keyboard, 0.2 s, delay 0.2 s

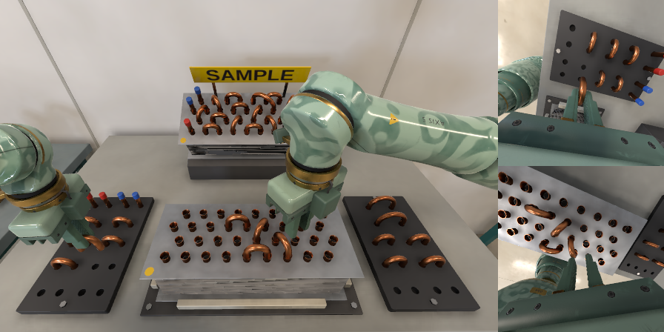R 83 328 226, 1 100 0, 83 0 56, 19. L -320 389 240, 0 100 1, -6 -1 100, 12. Base. Head 0 41. Camera 526, 0 65 76, 100 0 0

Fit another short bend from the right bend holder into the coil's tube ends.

R> d38 f1 w3 q8 z5 L> d18 r21 s2 q6 x12
